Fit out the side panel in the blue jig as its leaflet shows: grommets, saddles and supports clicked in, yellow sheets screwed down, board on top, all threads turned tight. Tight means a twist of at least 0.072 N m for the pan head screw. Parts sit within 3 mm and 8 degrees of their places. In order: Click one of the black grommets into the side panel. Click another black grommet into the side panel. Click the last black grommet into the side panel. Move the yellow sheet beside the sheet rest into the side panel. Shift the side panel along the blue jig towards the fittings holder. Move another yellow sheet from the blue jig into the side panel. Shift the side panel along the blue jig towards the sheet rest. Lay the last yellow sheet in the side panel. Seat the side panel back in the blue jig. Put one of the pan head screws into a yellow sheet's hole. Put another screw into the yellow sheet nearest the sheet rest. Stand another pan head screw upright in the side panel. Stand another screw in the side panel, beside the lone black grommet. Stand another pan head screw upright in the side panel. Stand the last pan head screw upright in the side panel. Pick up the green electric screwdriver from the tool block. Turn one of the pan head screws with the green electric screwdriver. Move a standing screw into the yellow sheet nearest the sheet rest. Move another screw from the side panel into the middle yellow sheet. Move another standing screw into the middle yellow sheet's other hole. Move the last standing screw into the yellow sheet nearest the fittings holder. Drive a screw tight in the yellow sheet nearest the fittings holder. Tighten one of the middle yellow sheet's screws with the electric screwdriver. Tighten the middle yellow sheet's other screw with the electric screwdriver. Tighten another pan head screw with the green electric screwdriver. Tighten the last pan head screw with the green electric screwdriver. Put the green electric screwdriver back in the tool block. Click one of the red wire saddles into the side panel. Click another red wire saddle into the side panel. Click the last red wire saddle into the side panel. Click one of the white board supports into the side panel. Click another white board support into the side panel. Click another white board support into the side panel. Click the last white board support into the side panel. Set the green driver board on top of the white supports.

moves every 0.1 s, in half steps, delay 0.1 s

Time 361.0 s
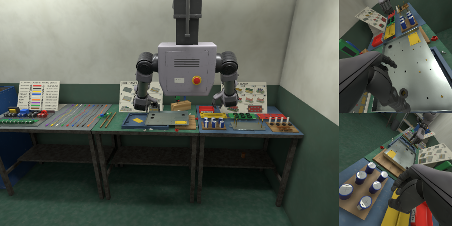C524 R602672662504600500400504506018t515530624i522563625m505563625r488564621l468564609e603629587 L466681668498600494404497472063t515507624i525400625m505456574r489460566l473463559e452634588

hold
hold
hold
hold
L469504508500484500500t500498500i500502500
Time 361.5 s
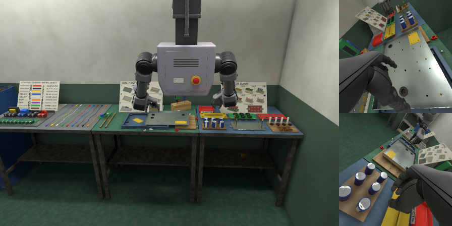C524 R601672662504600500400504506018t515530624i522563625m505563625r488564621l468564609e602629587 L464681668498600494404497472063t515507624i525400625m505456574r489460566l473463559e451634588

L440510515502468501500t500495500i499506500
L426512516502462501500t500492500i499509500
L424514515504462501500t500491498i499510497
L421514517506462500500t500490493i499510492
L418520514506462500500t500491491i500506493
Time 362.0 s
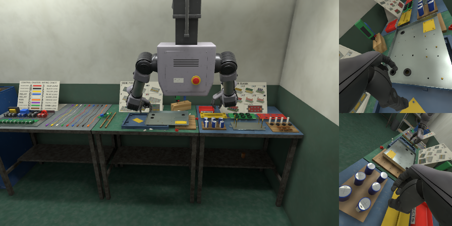C524 R601672662504600500400504506018t515530624i522563625m505563625r488564621l468564609e602629587 L449683672500600495415497448050t515499624i524411625m505456574r489460566l473463559e442632585

L412526512506462502500i500504493
L415532511506464502500t500496493i500503494
L434542508506472500500t500492500i499509498m500500499r500500499l500500499
L460544504504482501500t500499499i500501499m500501500r500501500l500500501
L481530501t500500498i500499499r500500501l500500501
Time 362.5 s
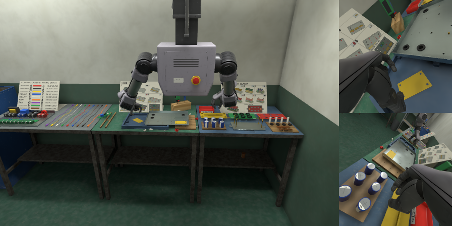C524 R601672662504600500400504506018t515530624i522563625m505563625r488564621l468564609e602629587 L427692675501600500437500422031t515485614i524423614m505456574r489460566l473463559e432629582

L496510499502498501500t500502497m500500501r500500501
L500500500
hold
L504502499
L515514491
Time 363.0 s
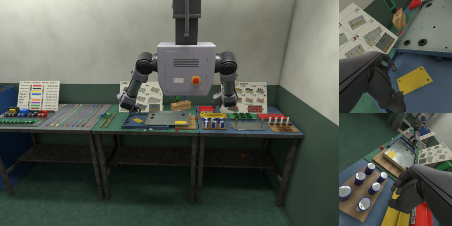C524 R601672662504600500400504506018t515530624i522563625m505563625r488564621l468564609e602629587 L425695675501600501439501421033t515487612i524420613m505456574r489460566l473463560e432629582

L523526483
L523532481
L518530486
L512532493
L505530497
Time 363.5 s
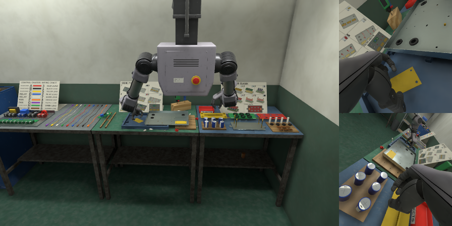C524 R601672662504600500400504506018t515530624i522563625m505563625r488564621l468564609e602629587 L431702671501600501439501421033t515487612i524420613m505456575r489460566l473463560e435632579

L502522501
L500516500
L501512496
Lt499498498i500502498
Lt499495498i499505498
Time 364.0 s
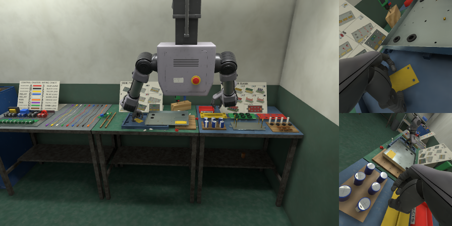C524 R600672662504600500400504506018t515530624i522563625m505563625r488564621l468564609e602629587 L431705672501600501439501421033t516487611i524420612m505456575r489460566l473463560e437632581

L503510497t499495498
Lt500495499i500505499
Lt500496500i500502500
Li500503499m500500499r500500499l500500499
Lt501493499i500505498m500500497r500500497l500500498
Li500506498l500500497
Lt501492499i500507498m500500497r500500497
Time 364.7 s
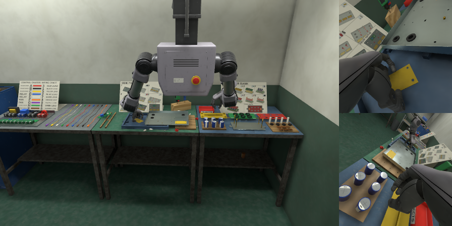C524 R601672662504600500400504506018t515530624i522563625m505563625r488564621l468564609e602629587 L431706672501600501439501421027t515483608i524424610m505456573r489460565l473463559e437632581

Li500508498m500500497r500500497l500500497
hold
Lm500500497r500500497l500500498
Lm500500497r500500497l500500498
hold
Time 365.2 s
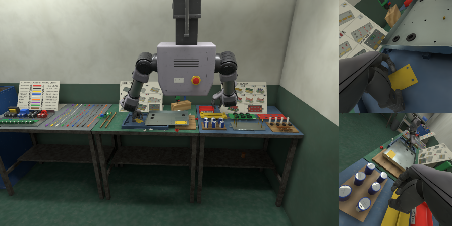C524 R601672662504600500400504506018t515530624i522563625m505563625r488564621l468564609e602629587 L431706672501600501439501421027t515483608i524424609m505456568r489460560l473463555e437632581

L501496498m500500497r500499497l500499498
L500484500
L499466502m500500497l500499498
L500458500m500499498r500499499
L500470500
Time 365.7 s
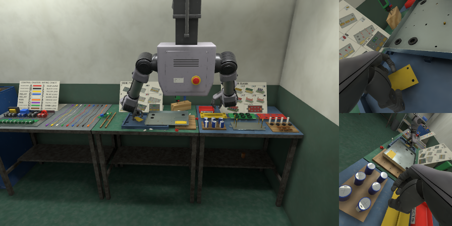C524 R601672662504600500400504506018t515530624i522563625m505563625r488564621l468564609e602629587 L431701672501600501439501421027t515483609i524424609m505456564r488459557l473461552e436633579

Lt501491498m500499499r500498499l500499499
hold
hold
L515464489500490500500
L532428480500482500500
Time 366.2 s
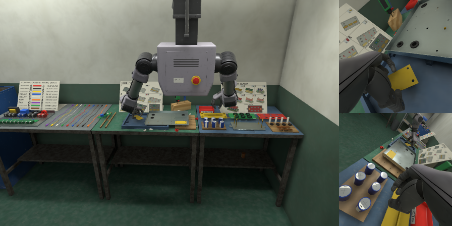C524 R601672662504600500400504506018t515530624i522563625m505563625r488564621l468564609e602629587 L431698672501600501440501420028t515482609i524424610m505455563r488457556l472460551e435633578

L545424470500476500500
L552432468500470500500
L556448467501468498500
L557464465501468498500
L557480465501468498500
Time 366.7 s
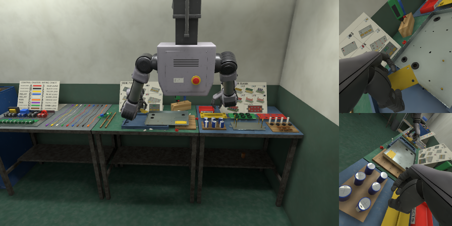C524 R601672662504600500400504506018t515530624i522563625m505563625r488564621l468564609e602629587 L444680663500600502463502407028t515482609i524424610m505455563r488457556l472460551e437638562

L559496466498468499500
L557512465498468499500
L557526463500468500500
L552548468500470500500
L544566472500474500500
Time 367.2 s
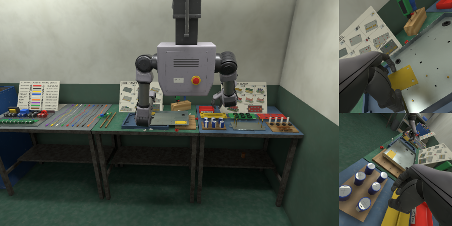C524 R601672662504600500400504506018t515530624i522563625m505563625r488564621l468564609e602629587 L460682654501600502493502400028t515482609i524424610m505455563r488457556l472460551e461645550

L532566481500482500500
L517554490500492500500
L505532497500496500500
L501510498
hold
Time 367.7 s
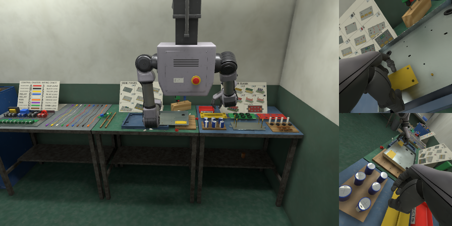C524 R601672662504600500400504506018t515530624i522563625m505563625r488564621l468564609e602629587 L465696650501600502505502400028t515482609i524424610m505455563r488457556l472460551e474645545

hold
L499510502499500498500
L501518502499498496500
L499518502
L500514500501500498500
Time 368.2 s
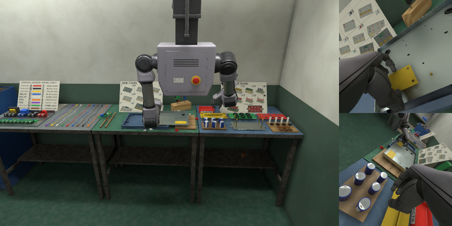C524 R601672662504600500400504506018t515530624i522563625m505563625r488564621l468564609e602629587 L466698650503600501505501400028t515482609i524424610m505455563r488457556l472460551e473645545

L500510500
L500508500
L500506500t502492498i499508498l500499500
Lt502494499i499506499
L500502500t501498500i500502500l500501500
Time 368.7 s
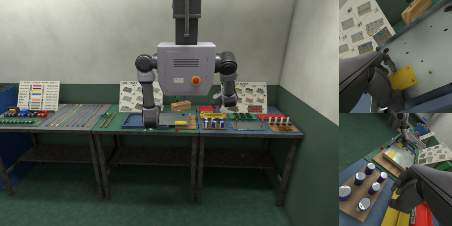C524 R601672662504600500400504506018t515530624i522563625m505563625r488564621l468564609e602629587 L466700650503600501506501400028t515482608i524424610m505455563r488457556l472460551e473645545

Lt500501500i500499500l500501500
hold
Lt499502500i500498501
Li500498502
Lt499503501i500497503
Li500496504
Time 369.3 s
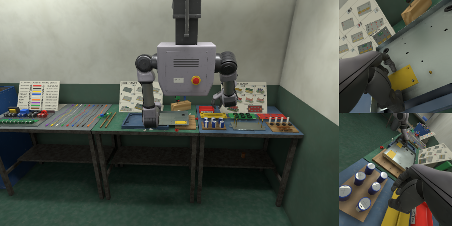C524 R601672662504600500400504506018t515530624i522563625m505563625r488564621l468564609e602629587 L466700650503600501505501400030t515484608i524423610m505455563r488457556l472461551e473645545

L500500500
L500488500i500495503
L501476498i500495502
L500468500t501501501i500499499m500501503r500501502l500501502
L500468500i500502497m500501507r500501505l500501504
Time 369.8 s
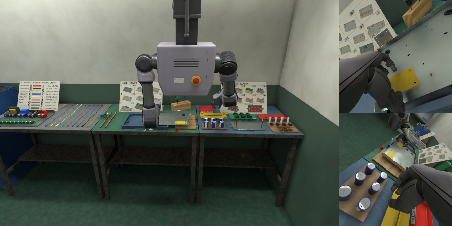C524 R601672662504600500400504506018t515530624i522563625m505563625r488564621l468564609e602629587 L466696650503600502506501400034t514486609i524418614m505455563r488457556l472461551e473645545

L500480500m500502507r500501505l500501506
Lm500501507r500501505l500501505
Lm500500505r500501505l500501504
Lr500501504
Lr500501503
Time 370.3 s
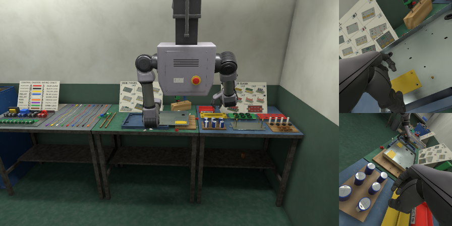C524 R601672662504600500400504506018t515530624i522563625m505563625r488564621l468564609e602629587 L466693650503600501505501400032t515487610i524421611m505457573r489459564l473463558e473645545

Lt500501504i500497505m500500505r500501502l500500501
Lt500508510i501489512m500497521r501502514l500501506
Lt500518513i502480513m500475543r500490539l500499527
Lt500521509i501482508m500451544r497453554l496475546
Lt500517503m500443528r495436540l489445540
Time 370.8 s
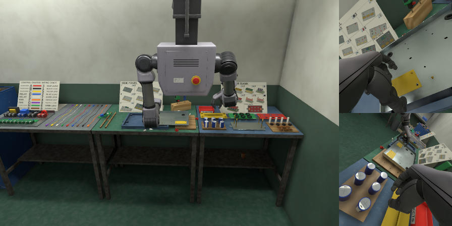C524 R601672662504600500400504506018t515530624i522563625m505563625r488564621l468564609e602629587 L466693650503600501505501400050t515495621i525407624m505453598r489462583l474465569e473645545

Li501495499m500466509r496453516l488442517
Lm500481500r498478500
Lm500493499r499490498l497484494
Ll498493497
Ll499495498
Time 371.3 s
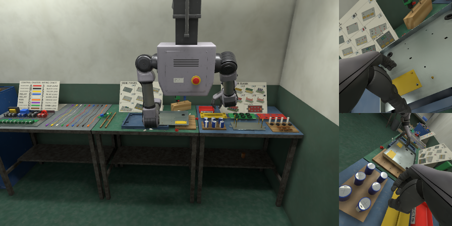C524 R601672662504600500400504506018t515530624i522563625m505563625r488564621l468564609e602629587 L466693650503600501505501400096t515511623i526395624m505394626r484397622l461401605e473645545

Lt500501500
Lr500499500
L500478500t500497501i500503501m500503500r500503500l500502501
L500442500
L502438501m500503500
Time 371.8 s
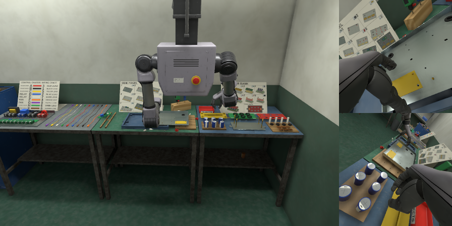C524 R601672661504600500400504506018t515530624i522563625m505563625r488564621l468564609e602629587 L466689650503600501505501400096t515511623i526396625m505396625r484396622l461401605e473645545

L502468501
L500492500
hold
hold
B500505500
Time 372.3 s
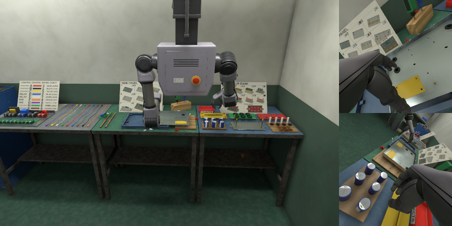C524 R601672662504600500400504506018t515530624i522563625m505563625r488564621l468564609e602629587 L466683650503600501506501400096t515509624i526398625m505397625r484397622l461402605e474645546

B500516500
B500531500
B500544499
B500551499
B500551499
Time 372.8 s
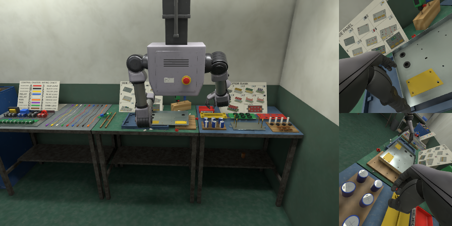C524 R586672662503600500400503506018t515530624i522563625m505563625r488564621l468564609e590629588 L451683651503600501505501400096t515509624i526398625m505397625r484397622l461402605e462645547

B500545500
B500534500
B500517500
hold
hold
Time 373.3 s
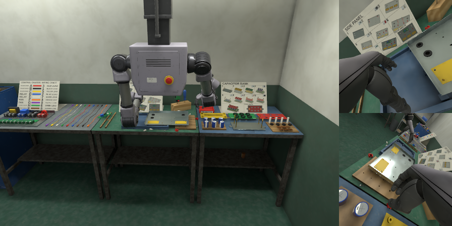C524 R566673664503600500400503506018t515530624i522564625m505563625r488564621l468564609e569629589 L432683652503600501505501400096t515509624i526398625m505397625r484397622l461402605e440645548

hold
hold
hold
hold
hold
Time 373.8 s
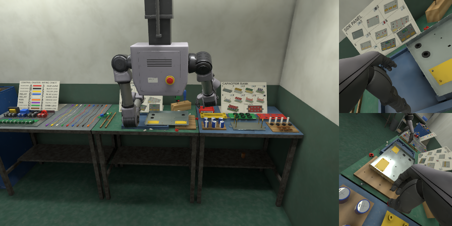C524 R568672663504600500400504506018t515530624i522564625m505563625r488564621l468564609e570629589 L433683652503600501505501400096t515509624i526398625m505397625r484397622l461402605e441645548

hold
R456512503t500499500i500501500m500501500r500501500l500501500 L507500506500516500500t500496501i500502500m500502500r500502500l500502501
R411526508 L512498511500530500500t500493501i499506500m500506500r500505500l501505502
R388530510 L509496515499536502500t500490500i499508500m500509500r501508500l502507503
R397530508501500498500 L511496515499536502500t500489500i499509500m500510500r501510500l502509503
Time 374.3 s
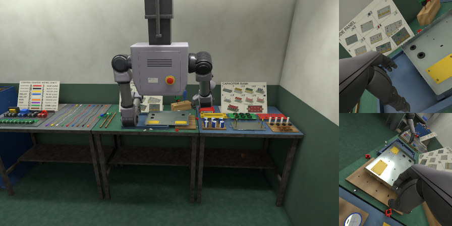C524 R555676665503600500400503506020t515529624i522564625m505564625r488565621l468565609e562631589 L435683654503600501490501400087t515504625i525402626m505401625r485401622l462406607e439645550

R430534506 L515498514500534500500t500491500i499510500m500510500r501511500l502508502
R456538503 L515498514502534501500t500491500i499510500m500510500r501511500l502509501
R479524501 L515498514500536500500t500490500i499511500m500511500r501511500l502508500
L515498514500536500500t500490500i499511500m500511500r501510500l502509500
R500500500 L514498516500536500500t500491500i499511500m500511500r501510500l502509500
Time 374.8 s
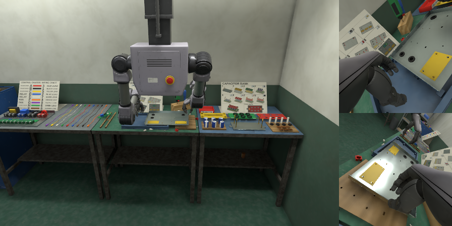C524 R541684666504600500400504506020t515529624i522564625m505564625r488565622l468565609e548632590 L439682658502600500458501409055t515488625i524419626m505418625r486418622l465420610e433645557

L514498516500536500500t500491500i499511500m500511500r501511500l502510500
L513498514500536500500t500491500i499511500m500511500r501511500l502510500
L513498514500534500500t500490500i499506500m500505500r500505500l501504500
L513498514499534502500t500496500i500505500m500505500r500505500l501503500
L513498514499534502500t500495500m500503500
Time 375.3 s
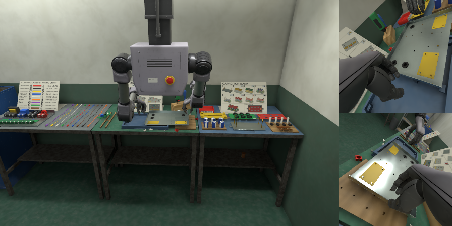C524 R541684666504600500400504506020t515529624i522564625m505564625r488565622l468565609e548632590 L442682661501600500432500427028t515476625i522433626m505433625r487432622l468433610e430644566

L515498514500536500500t500497499i500503499m500502500
L513498514500534500500t500491498i500504499m500503499
L513498514500534500500t500499500i500499500m500501500
L515498514500534500500i500498500
L515496514499536502500
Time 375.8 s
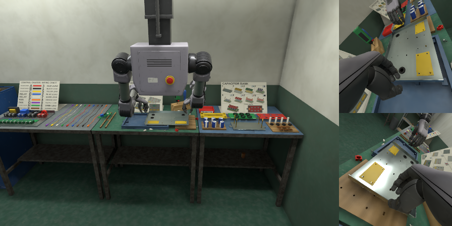C524 R541684666504600500400504506020t515529624i522564625m505564625r488565622l468565609e548632590 L446682666499600500410499457017t515469624i522437625m505436625r488435622l468434610e430641577

L515498514499536502500t500501500
L515498514500534500500
L515498514500536500500
L512498516499536502500
L513500514499532502500
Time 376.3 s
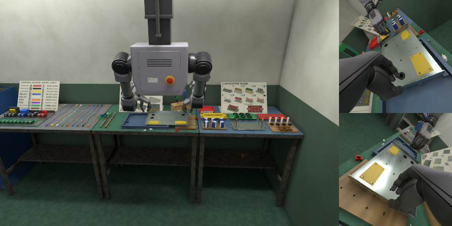C524 R541684666504600500400504506020t515529624i522564625m505564625r488565622l468565609e548632590 L450681669498600500401498490020t515471624i522435625m505436625r488435622l468434610e433636590

L510512511499524502500
L505524505499516502500
L503518503
L502506501
hold
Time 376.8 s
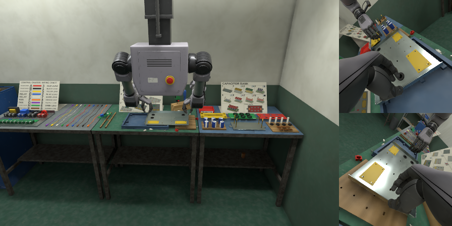C524 R541684666504600500400504506020t515529624i522564625m505564625r488565622l468565609e548632590 L452684672497600500400497506020t515471624i522435625m505436625r488435622l468434610e436631597

hold
hold
hold
R502500501
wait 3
R500514500 L500514500
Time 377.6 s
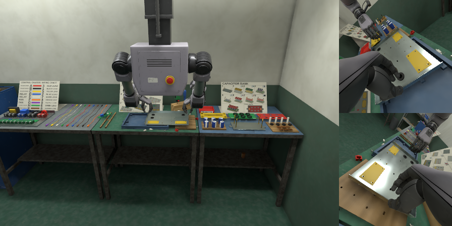C524 R541684666504600500400504506020t515529624i522564625m505564625r488565622l468565609e548632590 L452684671497600500400497506020t515471624i522435625m505436625r488435622l468434610e436632597

R500528500 L500526500
R500532500 L500532500
R499530502 L500532500501502498500
R499530502500500500500 L500530500
R498528499 L498528499
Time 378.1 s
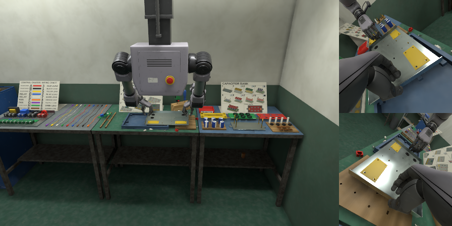C524 R541691666504600500400504506020t515529624i522564625m505564625r488565622l468565609e548631590 L452692671498600500400498507020t515471624i522435625m505436625r488435622l468434610e436631598

R500518500 L500516500
R500506500 L500506500
hold
Rt500501500m500499500r500499500l500498500 L500500500t500498500m500502500r500502500l501503500
Rt500505500i500497500m500495500r500495500l501495500 Lt500495500i500504500m500505500r500505500l501506500
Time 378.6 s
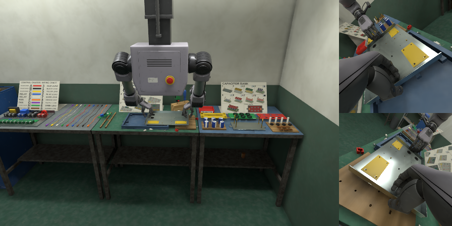C524 R541694666504600500400504506020t515529624i522564625m505564625r488565622l468565609e548631591 L452695671498600500400498507020t515471624i522435625m505436625r488435622l468434610e436631599

Rl501495500 Lm500505500r500505500l501506500
Rt500504500i500497500m500495500r500495500l501494500 Lt500496500i500504500m500505500r501506500l501506500
Rt500504500i500497500m500495500r500495500l501494500 Lt500496500i500504500m500505500r501506500l501506500
Ri500497500m500495500r500495500l501494500 Lt500496500i500504500m500505500r501506500l501506500
Rt500504500i500496500m500495500r500495500l501494500 Lt500496500i500504500m500506500r501506500l501505499
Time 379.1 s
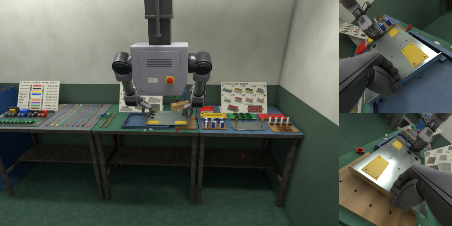C524 R541694666504600500400504506008t515535624i522560625m505557625r488558622l470557610e548631591 L452695671498600500400498507007t515464624i522441625m505444626r488444622l470444610e436631599

Rt500504500i500496500m500495500r500495500 Lt500496500i500504500m500505500r500505500
Rt500504500i500496500m500496500r500495500 Lt500495500i500504500m500501499
Rt500504500i500496500m500500499 Lt499500500i500504500m500500499r500501499
Rt500499500i500496500m500501499r500500499 Lt500498499i500503500m500502499r500502499l500501500
Ri500496500r500500499 Lt502482493i499507497m500507497r500505498l501503500
